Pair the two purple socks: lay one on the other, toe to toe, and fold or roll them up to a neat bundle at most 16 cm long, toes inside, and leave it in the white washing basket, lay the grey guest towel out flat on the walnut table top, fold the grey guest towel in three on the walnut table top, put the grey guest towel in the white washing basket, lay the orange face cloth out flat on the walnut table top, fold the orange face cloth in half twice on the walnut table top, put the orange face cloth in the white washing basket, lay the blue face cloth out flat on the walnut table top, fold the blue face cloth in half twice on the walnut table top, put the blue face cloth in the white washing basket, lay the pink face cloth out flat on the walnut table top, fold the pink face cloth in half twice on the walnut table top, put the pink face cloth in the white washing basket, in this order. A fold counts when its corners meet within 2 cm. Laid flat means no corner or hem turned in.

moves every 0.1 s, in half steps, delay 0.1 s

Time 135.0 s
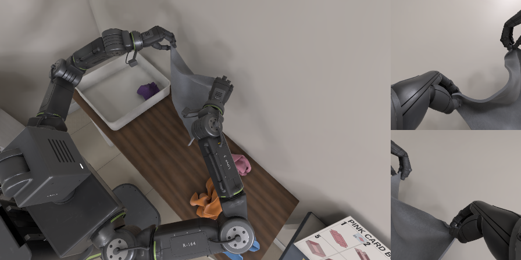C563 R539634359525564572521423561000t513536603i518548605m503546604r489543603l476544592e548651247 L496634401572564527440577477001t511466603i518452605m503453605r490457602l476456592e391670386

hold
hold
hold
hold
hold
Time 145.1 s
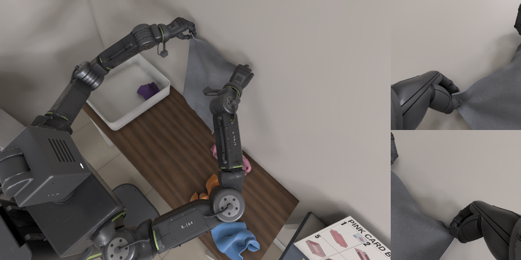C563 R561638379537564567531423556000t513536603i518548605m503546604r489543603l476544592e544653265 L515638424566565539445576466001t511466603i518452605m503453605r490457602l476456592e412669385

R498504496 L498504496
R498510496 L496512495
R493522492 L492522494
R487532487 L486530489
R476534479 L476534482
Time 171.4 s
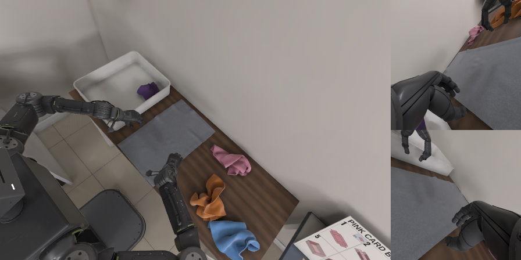C563 R501737318504599512524487596031t512518604i518561605m503561605r489561602l477563592e521683220 L451737366512599504405513473030t512482604i518439605m503439605r489439602l477437592e348698365

R446516436493484502500r500501500l500501500 L437514444498518506500i500499500r500499500
R448518440493484502500 L440518444497516508500
R450522444493484502500 L445520447497514508500
R459518455 L457518457498512506500
R472514468496492502500 L469514471
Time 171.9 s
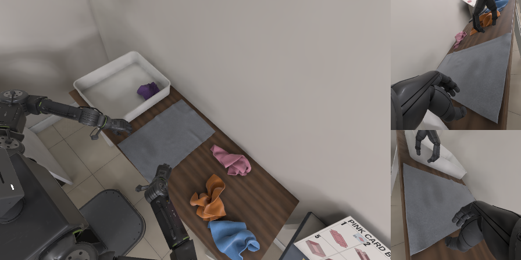C563 R490741305501600508512492599031t512517604i518561605m503561605r489562602l477564592e519684212 L438741354508600502402508484031t512482604i518439605m503439605r489438602l477437592e338694362

R485508483 L482508484499504502500
L493504492
hold
hold
hold
hold
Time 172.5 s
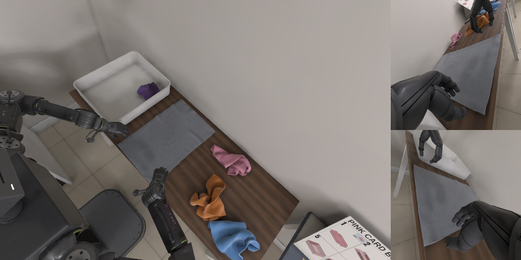C563 R488742303500600507511493599031t512517604i518561605m503561605r489562602l477564592e519684211 L436742353507600501401507486031t512482604i518438605m503439605r489438602l477437592e336694362

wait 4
R494504495498496499500 L495504494499504502500
R487510490498494499500 L491510488500508503500
R479522481496488499500 L485522481499512504500
R471530475494484501500 L481530475501516506500
R473536476494484501500 L481536475501516506500
R477534480494486501500 L485534481501512506500
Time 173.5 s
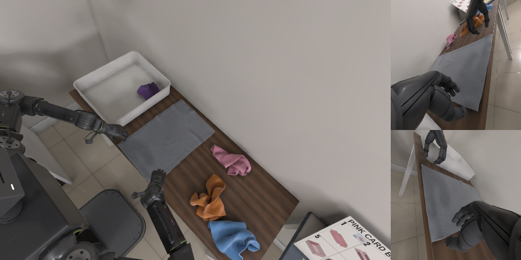C563 R484747299500600504502496600031t512517604i518561605m503561605r489562602l477564592e519685210 L434747349504600500400504495031t512482604i518438605m503439605r489438602l477437592e335694361

R486532489e501504508 L491532488499508504500
R494530495497496500500e500506510 L496530495
R498526499 L500526497
R498522499497500500500 L500522497500500503500
R498516499 L498516499
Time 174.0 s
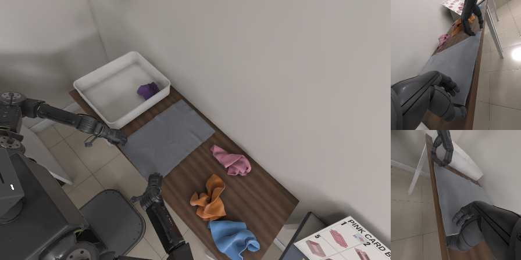C563 R482753298500600502498498600031t512517604i518561605m503561605r489562602l477564592e518687211 L433753347502600500400502499031t512482604i518438605m503439605r489438602l477437592e336696360

R498510499 L498510499
Ri500501500
hold
Li499500500
R500504497m500501501
hold
Rr500498500l500498500 Lt501499501i500501501m500501501r500501500l500501500
R500504500t501505500i500498500m500499500r500494500l500494500 Lt501496500i500502500m500501500r500505500l500505500
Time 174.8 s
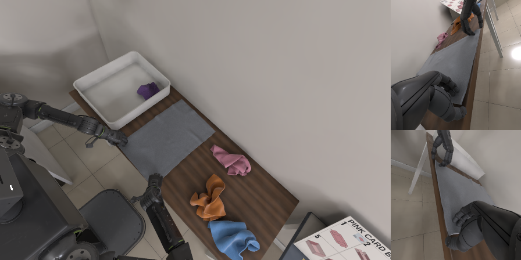C563 R482755298500600502498498600031t512517604i518561605m503561605r489562602l477563592e518688212 L433755347502600500400502498031t512482604i517439605m503439605r489438602l477437592e336697360

Rt500502500i500499500m500498500r500498500l500499500 L501504498t500499500r500502500l500502500
R499504504t500503500i500496500m500496500r500498500l500498500 L504504498t500499500r500505500l500505500
R499504504t500503499i500498500m500499500r500497500l500497500 L506502499t500494499i500504499m500501500r500504500
R500504507t501509498i500496500m500498500 L508502499t501488497i500507499m500502500
R500504507t501514497i500494499m500498500r500497500l500497500 L508502499t501486497i500507499m500503500
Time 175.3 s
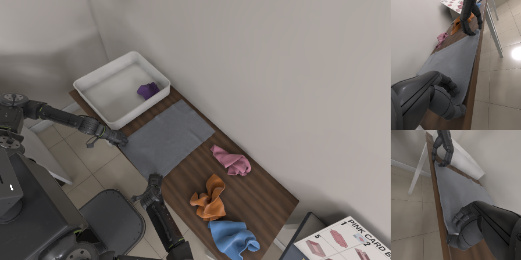C563 R482755299500600502498498600021t513524603i517557605m503557604r489556602l477558592e518688213 L434755347501600500400501498020t513475603i517443604m503442604r489445602l476443592e338698360

R500502507m500498500r500498500l500498500 L508502499t501490497i500507499m500503500r500502500l500502500
R500502507498500499500t501508498i500495499m500498500r500497500l500497500 L507502500i500505499r500503500l500503500
R500502507t500505499i500496499m500498500r500497500l500497500 L506502499t500496499i500505499m500502500r500503500l500503500
Ri500496499m500498500r500497500l500497500 L506500499l501503500
R499502504t500504499r500497500l500497500 L506500499m500501501r500502500
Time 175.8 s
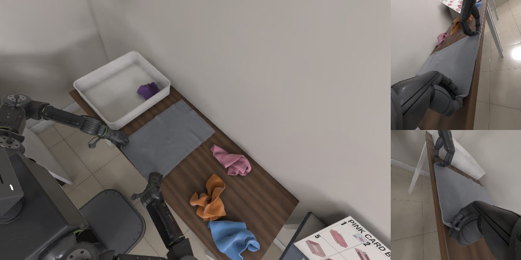C563 R482755301500600501498499600003t513535601i518550603m503552603r489551602l476553592e519688215 L436755347501600500400501498003t514464601i517451603m503448603r489449602l477447592e339699361

R499502504i500497500m500499501 L504500498499500502500t500497500i500503500m500501501r500502500l500502500
R499500504i500497500l501498500 L504500498r500502500l500502500
Rt501505499i500497500m500499501r500499500 Lt500496499i500503499m500501500r500502500l500502500
Rt501506498i500496499r500498500l500498500 Lt500495498i500504499m500502500r500503500l500502500
Rm500499500 Ll500502500
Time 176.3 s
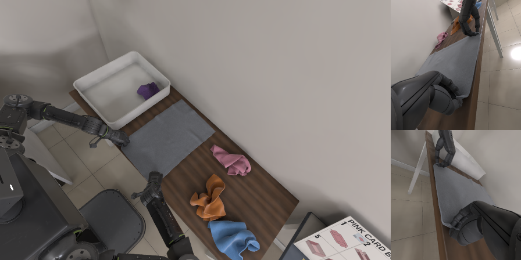C563 R482755302500600501498499600002t513535602i517549604m503549604r489547602l477549592e519689216 L436755347500600500400500498000t513464601i518452604m503451604r489453602l477451592e340700361

R500502500t500507498i499496499m500499500r500498500l500498500
hold
Rm500499500 Lt501495498i500504499l500501500
R500502500t501507497i500495499m500498500r500499500l500499500 L500502500
Rt501508497 Lm500501500r500501500
Ri500494499r500499500 Lt500494498i499505499
Rr500499500l500499500
Rm500498499r500498500 Lm500501500l500501500
Rt501509497i500494498l500499500 Lt501493498r500501500
Li500505498m501502500l500501500
R498504499497500500500m500498500 Lr500501500l500501500
Rm500497500
Rt500510496l500499500 Lr500501500
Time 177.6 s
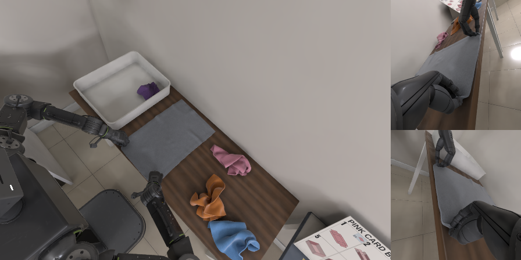C563 R482755302500600500498500600001t514534603i518548605m503548604r489545602l477547592e519688216 L437755347500600499400500498000t514463602i518453604m504452604r489455602l477453592e340700361

hold
R500502497503500500500r500499500 L498500499501500498500i499506498
R498498496504500501500 L497496498501500496500
R496494492510500500500i499494498 L494492495502500491500
R491488488513500500500 L489488491500500487500t501493497
R486486482513500500500 L482486484500500487500
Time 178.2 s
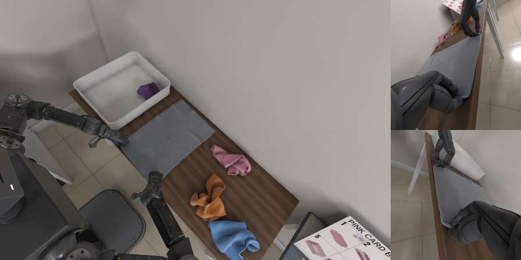C563 R482754301500600504498496600001t513535603i517548605m503548605r489544602l477546592e518689213 L436754347504600500400504498000t513463602i517453604m504452604r489456602l477454592e338698360

R480488477i500493498 L477488477
R474492472504500501500 L474492472501500496500
R469496468t501510496 L469494468
R468498466r500499500l500499500 L467496467
R467496467t501511496m501497498 L467498467
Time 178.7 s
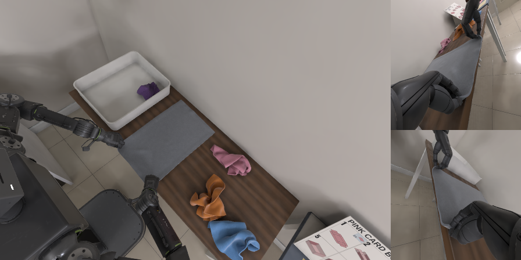C563 R476752295500600509498491600001t514535603i518548605m503548605r489544603l477545592e517690207 L430752341509600500400509498000t513463602i517453605m504452604r489456602l477454592e332695358

R474494472 L475496473
R484492485m500497499 L485492483
R496484495497502500500i499492497 L496482495499498502500
R505470506 L506470505
R515456514497504500500 L515456514500496503500
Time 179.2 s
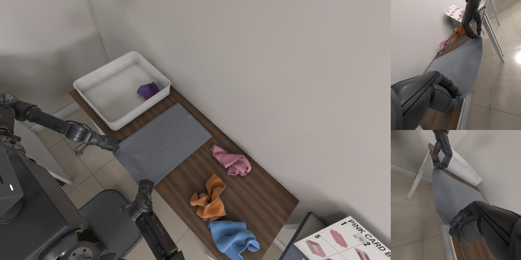C563 R473749292500600508499492600000t513535603i517548605m503548605r489543603l476545592e516690206 L427749338508600500400508498000t513463602i517453605m504452604r489456602l477454592e330693358

R520446520497506500500i500492497e515466519 L520446520499494504500
R525442524496506499500e516466522 L523442523499494504500e524488521
R525444527496506499500e515468524 L526444525499494504500
R526446528496508499500e512472524 L528446526500492503500
R528448529496510499500e512470527 L530448530500490503500
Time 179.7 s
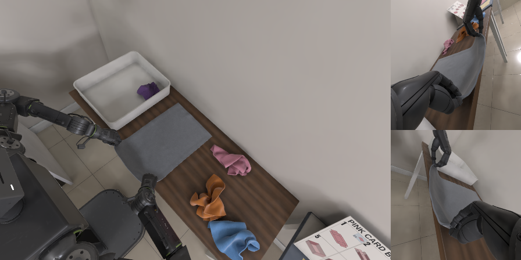C563 R478739297500600505503495600000t513535603i518548605m503548605r489543603l476545592e519683210 L432738343505600500400505494000t513463602i517453604m504452604r489456602l477454592e335691362

R530448533496512499500 L533448533501488506500
R535450537496514499500 L536450535501488506500
R538456539496514502500 L539456538499486504500
R539464540496514502500m501496498 L539464540499486504500
R541474542494514501500 L541474542499484504500
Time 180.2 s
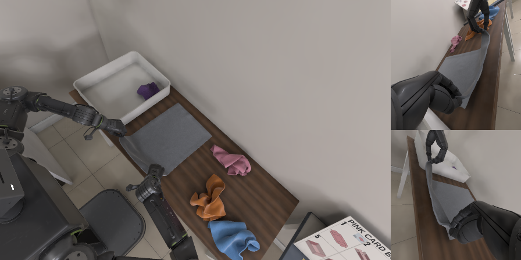C563 R487727306500600501514499599000t513535603i518548605m503548605r489543603l476545592e521677217 L441727352501600500401501483000t513463602i517453604m504452604r489456602l477454592e344692366

R541486545496516499500 L541486542501484506500
R543496546493516500500 L544496544501484506500
R546500548494518501500 L547502547500484507500e560500514
R548502549492518501500 L547504547500482507500e561486516
R546504548493518502500 L547504547498482509500e559478518
